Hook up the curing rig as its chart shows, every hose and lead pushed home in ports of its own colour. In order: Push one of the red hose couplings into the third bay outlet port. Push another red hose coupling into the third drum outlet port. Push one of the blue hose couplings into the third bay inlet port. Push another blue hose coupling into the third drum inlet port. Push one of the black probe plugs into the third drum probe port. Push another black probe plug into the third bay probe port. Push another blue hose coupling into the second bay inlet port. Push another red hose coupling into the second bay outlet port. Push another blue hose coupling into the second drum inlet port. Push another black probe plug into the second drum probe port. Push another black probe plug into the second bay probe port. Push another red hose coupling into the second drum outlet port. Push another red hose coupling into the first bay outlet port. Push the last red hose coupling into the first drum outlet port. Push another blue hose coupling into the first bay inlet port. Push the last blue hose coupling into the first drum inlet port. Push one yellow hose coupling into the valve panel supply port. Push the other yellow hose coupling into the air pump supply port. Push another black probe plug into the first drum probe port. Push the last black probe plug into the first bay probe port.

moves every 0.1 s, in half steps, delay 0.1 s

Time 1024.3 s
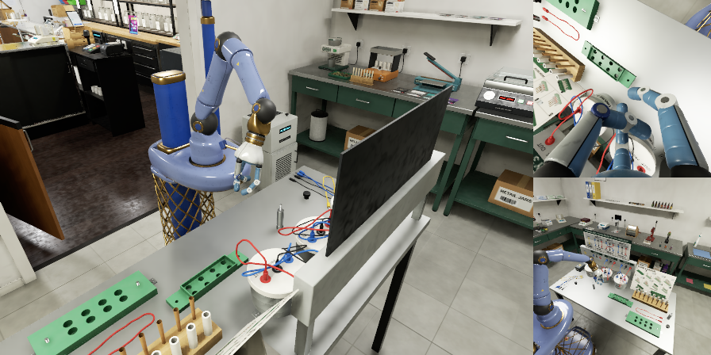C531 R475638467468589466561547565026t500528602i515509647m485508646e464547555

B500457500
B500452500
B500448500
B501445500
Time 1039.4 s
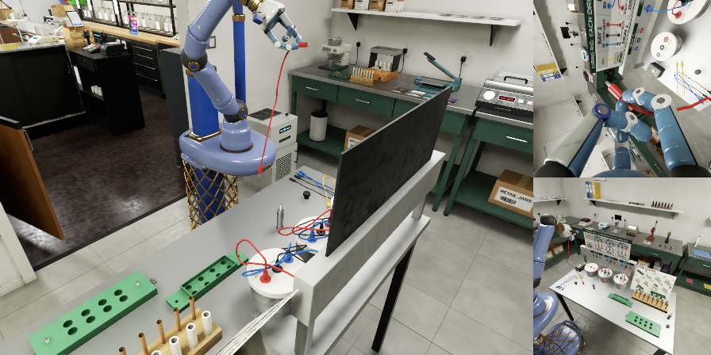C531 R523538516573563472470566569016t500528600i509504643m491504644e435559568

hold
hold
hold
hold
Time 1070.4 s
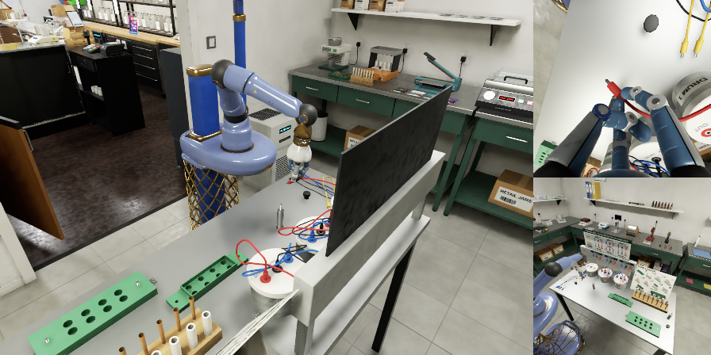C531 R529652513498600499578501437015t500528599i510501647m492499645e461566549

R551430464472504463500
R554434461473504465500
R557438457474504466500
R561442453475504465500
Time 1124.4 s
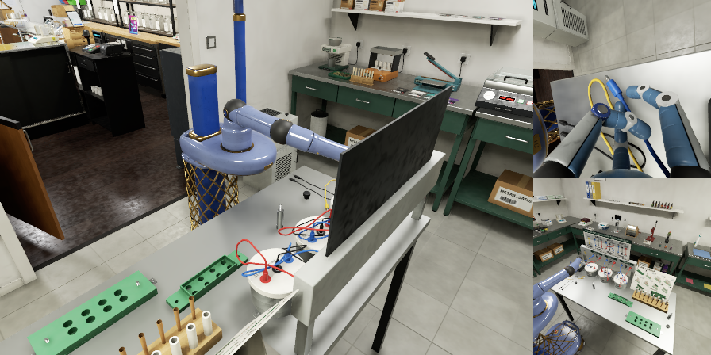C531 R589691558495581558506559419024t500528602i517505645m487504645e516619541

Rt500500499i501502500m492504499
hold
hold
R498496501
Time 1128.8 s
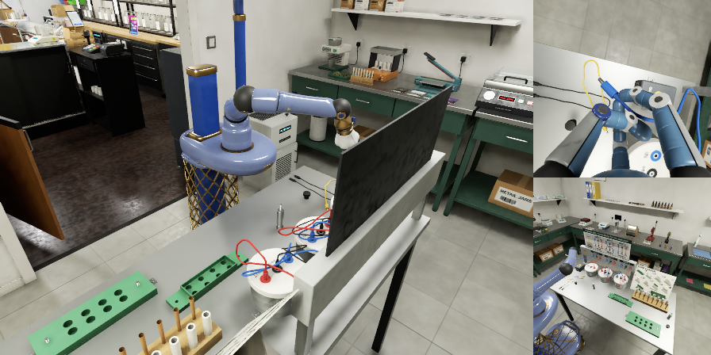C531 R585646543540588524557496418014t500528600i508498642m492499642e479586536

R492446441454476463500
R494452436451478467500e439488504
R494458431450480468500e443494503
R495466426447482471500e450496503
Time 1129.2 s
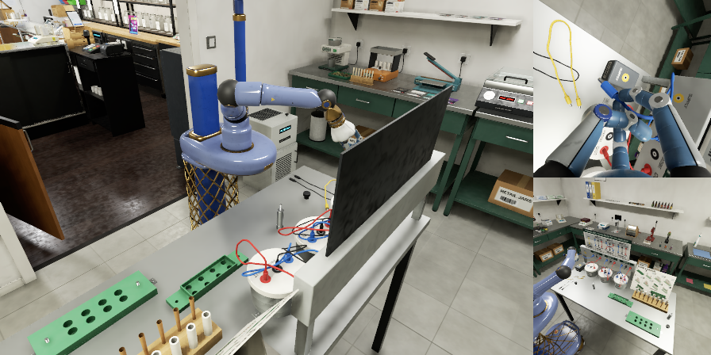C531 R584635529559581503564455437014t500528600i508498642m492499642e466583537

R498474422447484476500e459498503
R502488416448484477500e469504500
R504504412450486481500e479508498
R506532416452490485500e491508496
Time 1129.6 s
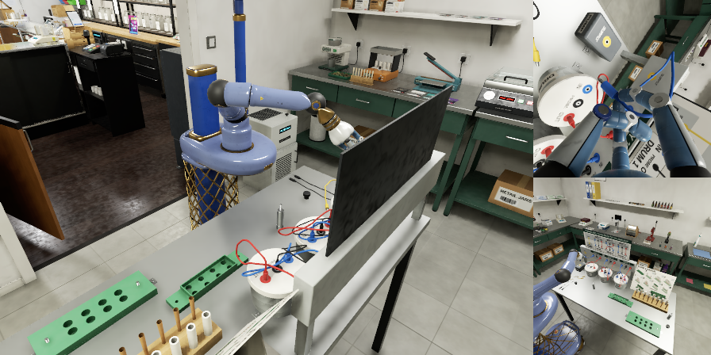C531 R584632512572568483561428467014t500528600i508498642m492499642e459584536

R509554426455494487500e503508494
R507566449468496490500e512512492
R504568469478498493500e510522488
R502552486489500497500e507526487
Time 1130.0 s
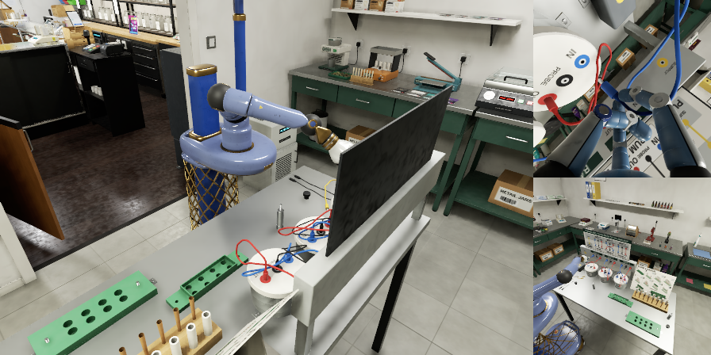C531 R586644500577557471556418489014t500528600i509498642m492499642e461587534

R500534496e503522489
R500518500
R500510500
hold
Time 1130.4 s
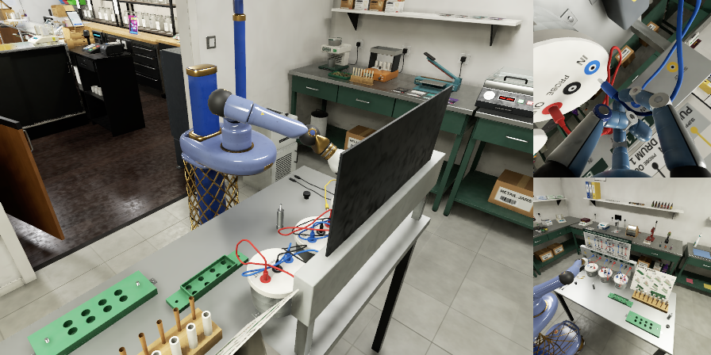C531 R586649499577556470556418490014t500528600i509498642m492499642e461590533

hold
hold
hold
hold
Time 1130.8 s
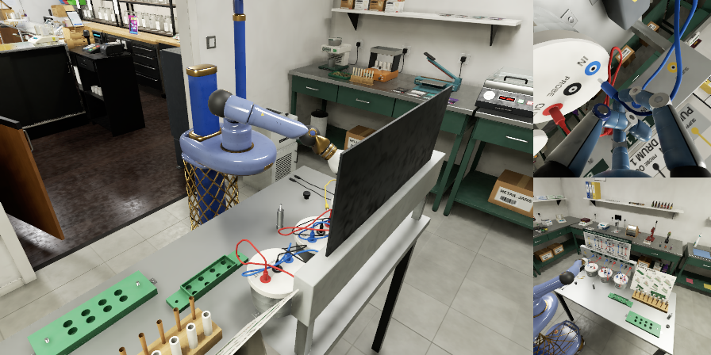C531 R586649499577556470556418490014t500528600i509498642m492499642e461590533

R499510503510500502500
R498520505519500502500
R500518504516500501500
R501514502
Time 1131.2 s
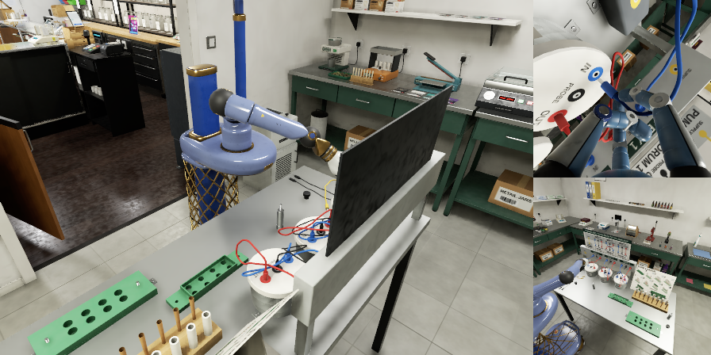C531 R586652500577559475556419483014t500528600i509498642m492499642e462590533

R502508499
R503508496
R503508496
R503508496
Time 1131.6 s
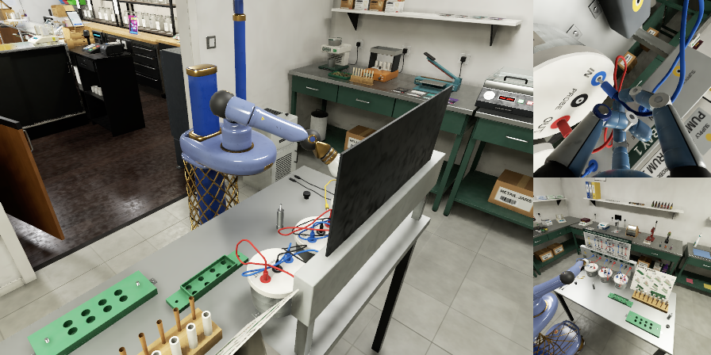C531 R586654499577559475556419483014t500528600i509498642m492498642e463591532

R500506500
R498506501
R498506501
hold
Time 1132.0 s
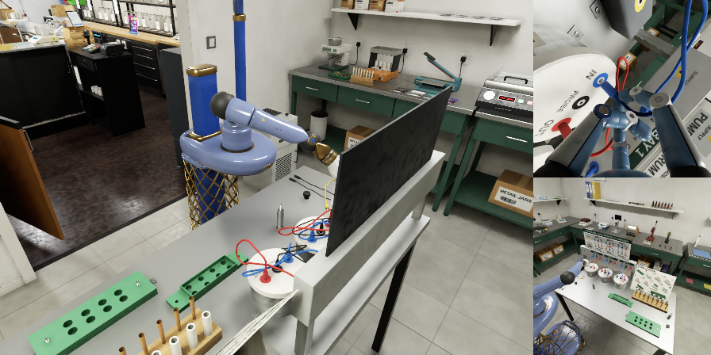C531 R586655499577559475556419483014t500528600i509498642m492499642e463592532

hold
hold
R502504499505500513500
R502504499509500527500
R504506503510500533500
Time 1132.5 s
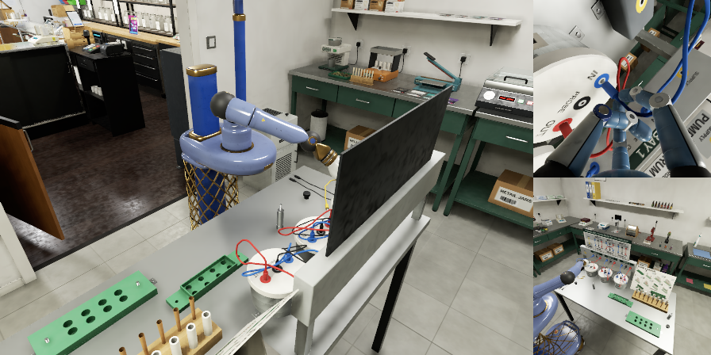C531 R586655499573564476561423481014t500528600i509499642m492499642e466590533

R503510501512500532500
R503510501512500532500
R503514501512500532500
R501520502507500521500t500500502
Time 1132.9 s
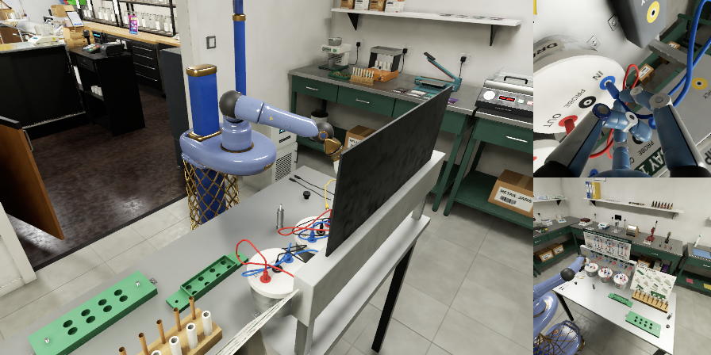C531 R586656500558580482576440476014t500528600i508500642m492500642e474591532

R496524502t500499500
R492524502t500499499
R492526502
R495526503
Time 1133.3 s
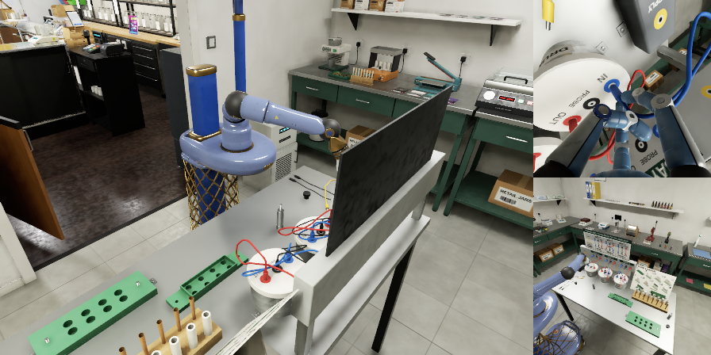C531 R585657500553583483579444475015t500528600i508504642m492504642e475591532

R497522504
R502514499
R505506497
R507500496
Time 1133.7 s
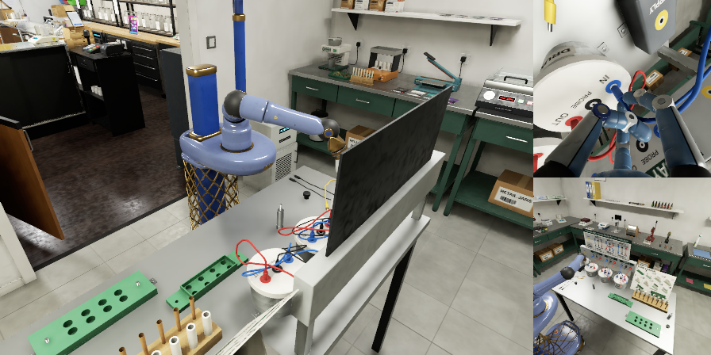C531 R585657500553583483579444475015t500527599i508505642m491506642e475591533

R505496497t500501503
R504496498i487495493m514495493
Rt500500499i486497493m514497493
Rt500499498
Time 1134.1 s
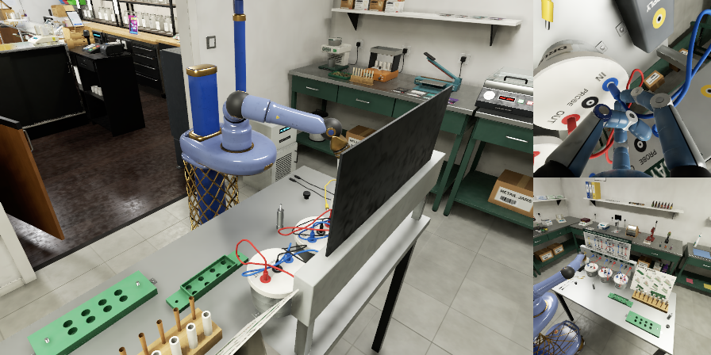C531 R586656500552584483580445475014t500528602i508500642m492501642e476591533

Ri486498492
hold
R500502500
R499508498
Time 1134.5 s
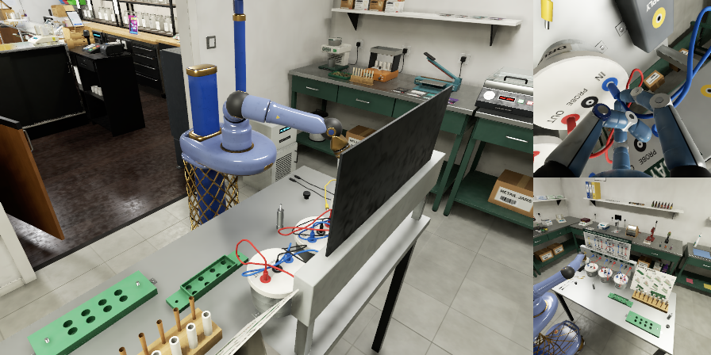C531 R586656500552584483580445475013t500527599i508500642m492501642e476591533

R498516496
R497520495
R496524497
R496524500
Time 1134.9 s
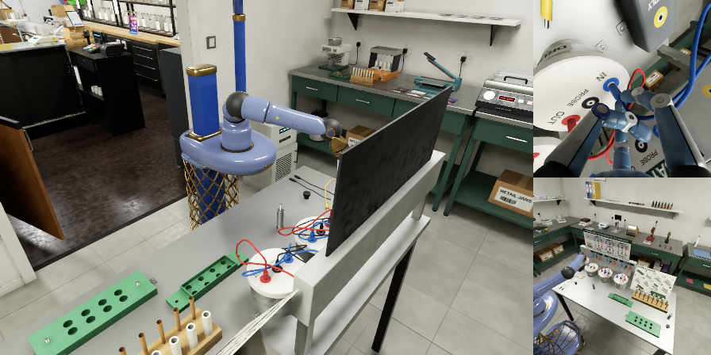C531 R586657499553583483580445475013t500527599i509502642m492502642e476592532

R493520504
R494518505
R497518508
R496518509
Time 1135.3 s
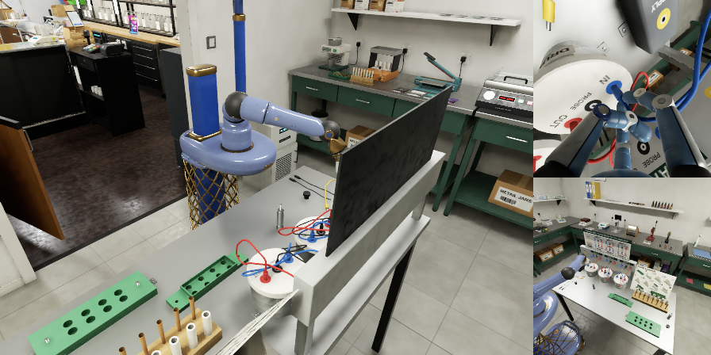C531 R585659500553583483579444475016t500527599i508506642m492506643e475591532

R496518509t500500501
R493516508
R492516506t500501502
R495518503
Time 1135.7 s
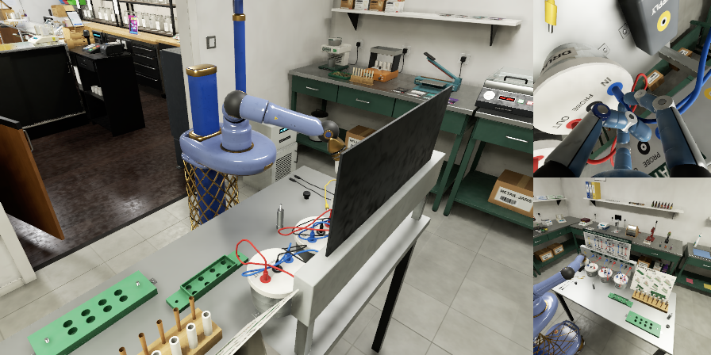C531 R585659501553583483579444475018t500528600i507508643m491508643e475591533

R499516498
R505508497
R510498497
R510490497
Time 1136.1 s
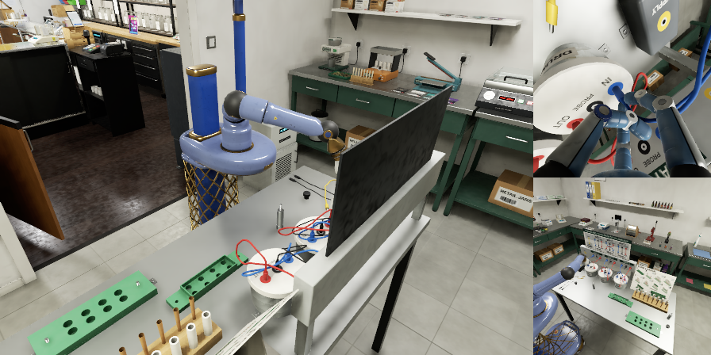C531 R585658500553583483579445475016t500528602i507506642m491506643e475591533

R505486497t500499498
Ri486497492m515497492
R500492500t500500499
Rt500500501i486497491m515498492
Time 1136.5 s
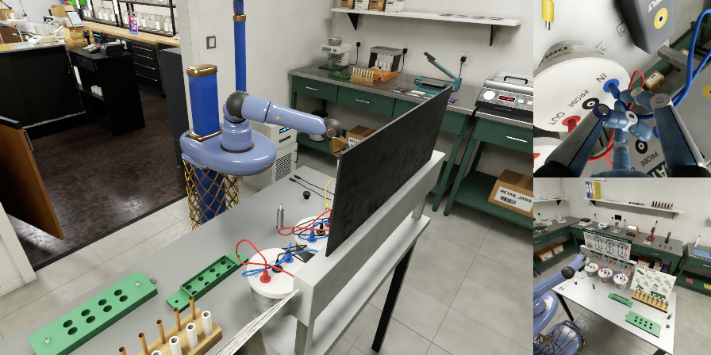C531 R586657500552584483580446475013t500528600i508501642m492501643e476591533

Ri486496491m515497491
Rt500500502m515496491
R499494503i507505500m493504500
Ri506506499m494505499
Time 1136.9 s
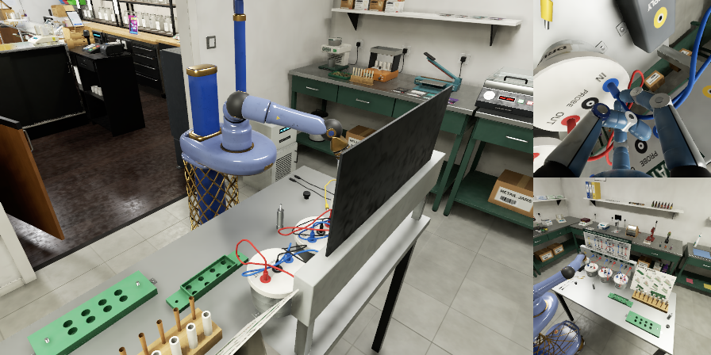C531 R586657499552584483580445475013t500528601i508500642m492500642e476591533

Rt500500498i506506499m494506499
Ri508506502m492507502
Ri504504504m496504504
Ri499501503m500502503
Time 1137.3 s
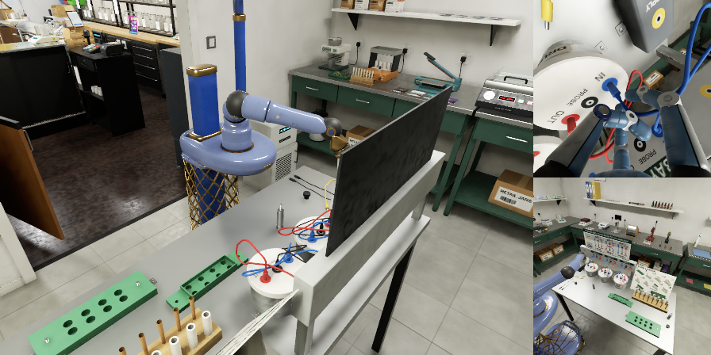C531 R586656500552584483580445475026t500528600i516507642m484507643e476591533

Rt500500501i497500503m502500503
Ri498500502
Rt500500502
hold
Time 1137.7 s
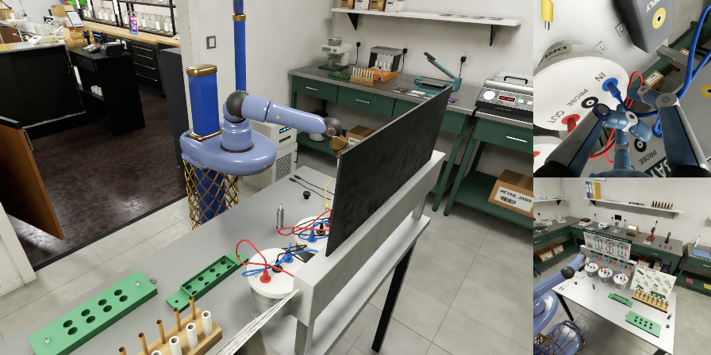C531 R586656500552584483580445475026t500528601i515508646m485508646e476591533

hold
Rt500500501
R495492503
R482478509
R465462520494496505500
R449452537482486514500
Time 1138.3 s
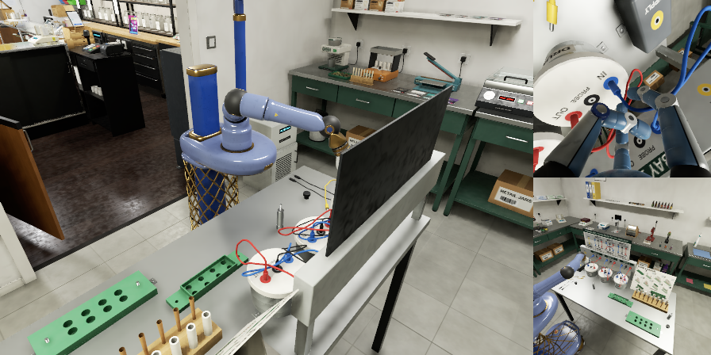C531 R583652502551584482581446476026t500528603i515508646m485508646e473587534

R443452554471476522500
R440462562464468530500
R445476564463464537500
R453488565461462543500
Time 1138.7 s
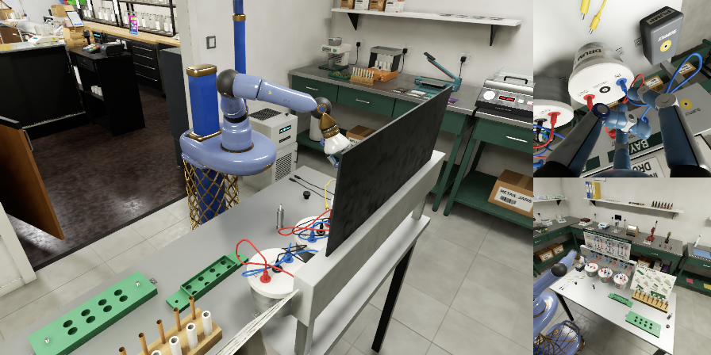C531 R571645513540587471592460505026t500528602i515508646m485508646e467572544

R459496564463460546500
R463504564464458548500
R469516563468458550500
R476528562469458554500
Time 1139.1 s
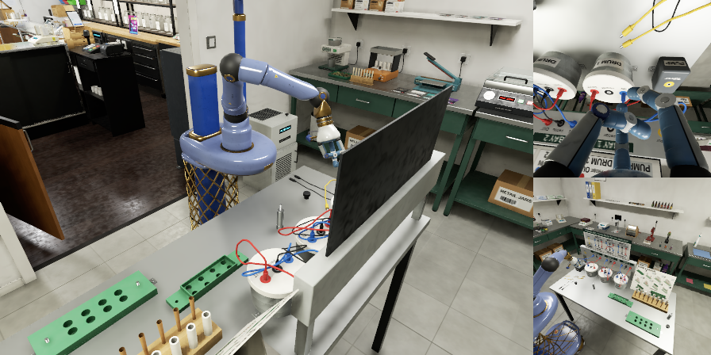C531 R562646526521588457592497538026t500528603i515508646m485508646e473562553

R486540557473460557500
R498552548476460558500
R510562537481460559500
R522570525484462560500
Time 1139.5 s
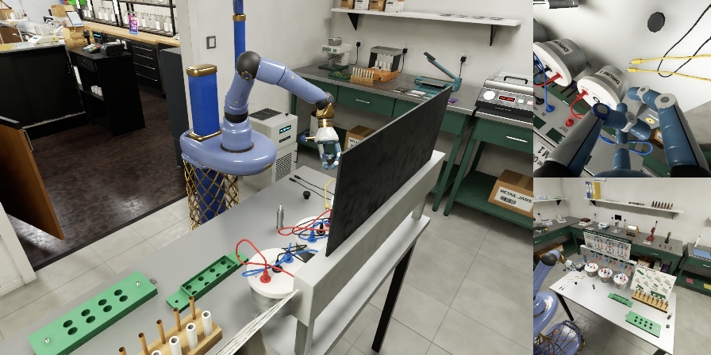C531 R561655535500584445570538560026t500528603i515508646m485508646e490565555

R533574512487466558500e614590473
R540578499488468556500e605618464
R540582491492472549500e591622471
R537578485494480537500e568624474
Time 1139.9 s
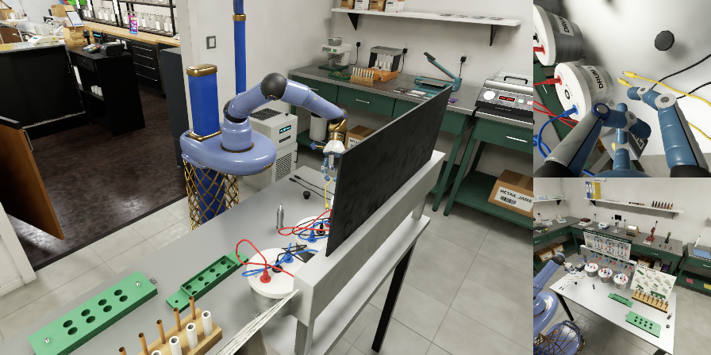C531 R568671535482576438534564568026t500528603i515508646m485508646e511586549

R526564484498488521500e537610472
R513544486498494510500e515570481
R504526491e504532491
R503514496e500514496
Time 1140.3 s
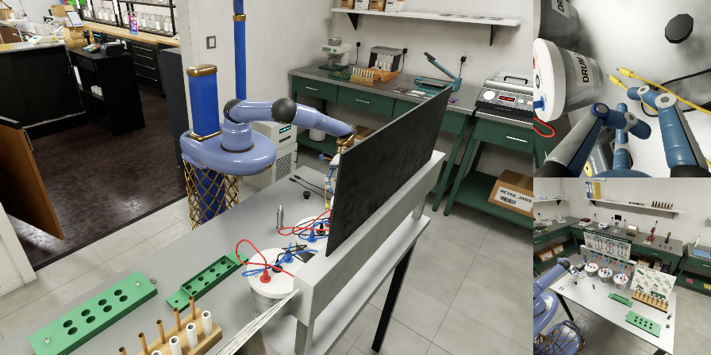C531 R571680533477573436523568569026t500528602i515508646m485508646e517601545

hold
hold
R500500500
hold
hold
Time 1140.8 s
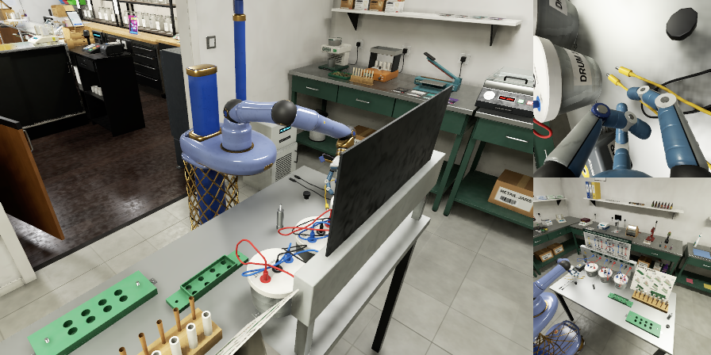C531 R572682532478573435524568569026t500528602i515508646m485508646e517603545

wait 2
R496512479500502500500
R492524459500504500500
R491532448500506500500
R493530452
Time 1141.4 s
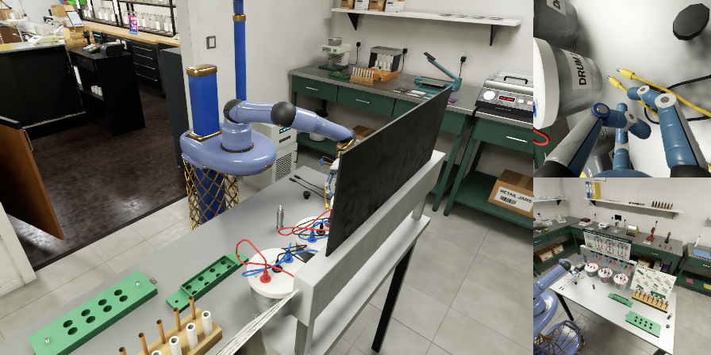C531 R571685527476573436525568569026t500528603i515508646m485508646e516605543

R496528466499502498500
R497524481
R499518494
R499512498500500500500
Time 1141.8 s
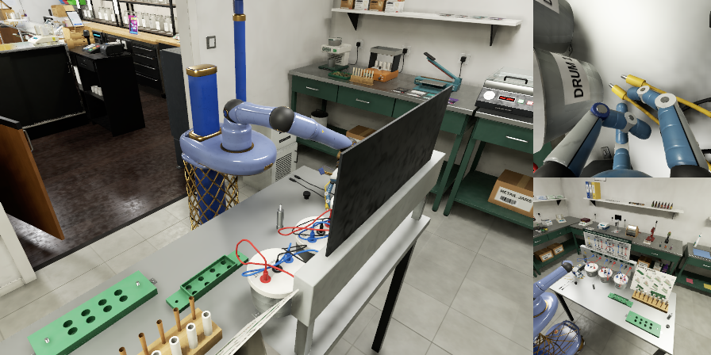C531 R570690521475573436526568568026t500528602i515508646m485508646e515608542

R500510500i501503502m500503501
Ri501506503m499506502
Ri502510504m499510504
Ri502514504m498514504
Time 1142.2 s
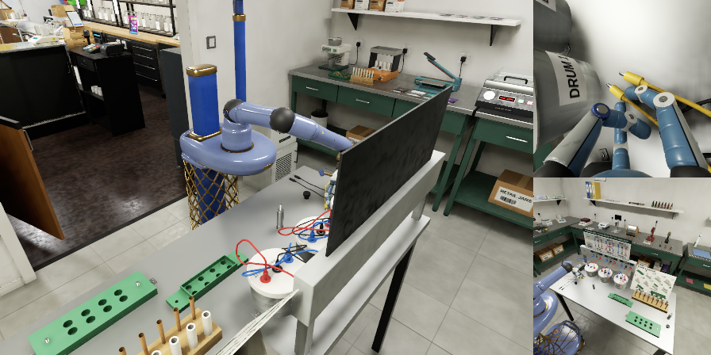C531 R570691521475573436527568568023t500528603i514505646m486505645e515609542

Ri490504501m510503501
Rt500500499i482496491m517495491
Ri484496491m516496491
Ri490500494m510500494
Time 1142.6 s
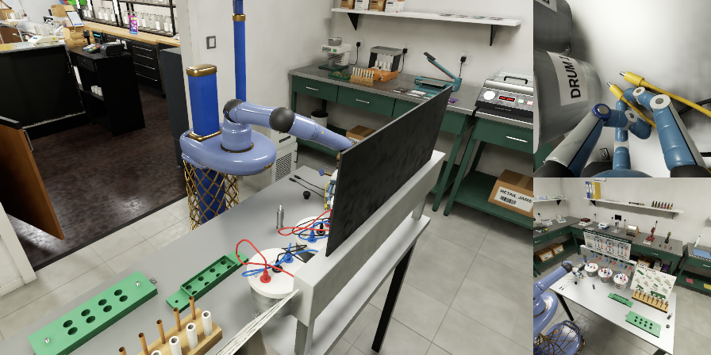C531 R570691521475573436526568568015t500528602i509503645m491503645e515609542

Ri491503496m510502496
Rt500500501
Rm509502497
hold
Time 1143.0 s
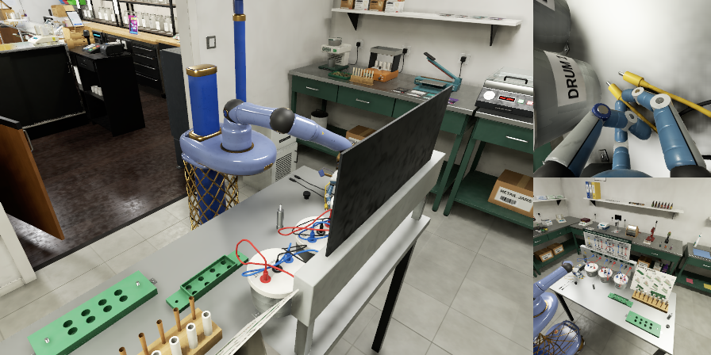C531 R570691521475573436527568568016t500528603i509503644m491503644e515609542

hold
hold
R498482501
R499462503502496499500
R499448503504478491500
